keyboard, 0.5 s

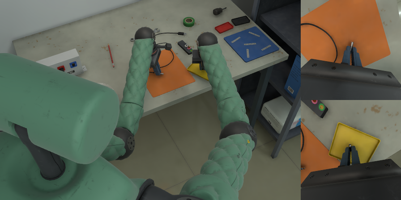R 196 1200 1173, 1 97 26, 100 0 -4, 7. L -15 1201 1154, 24 97 -6, -25 0 -97, 7. Camera 1224, -3 77 63, 100 4 0

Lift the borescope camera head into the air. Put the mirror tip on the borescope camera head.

R> a5 r47 s6 i5 q11 j5 x7 L> d16 r51 w1 i12 e10 l1 x7
